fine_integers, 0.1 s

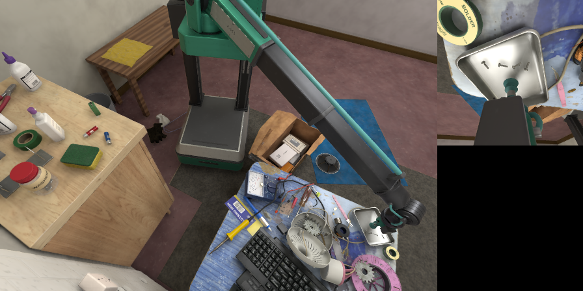R 685 754 553, 0 0 -100, 16 -99 0, 40. Camera 970 188 1426, -54 -9 -84, -16 99 0
68475,75420,55268,31303,2471,59,4000

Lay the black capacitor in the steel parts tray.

68503,74663,58994,31394,2135,50,4000
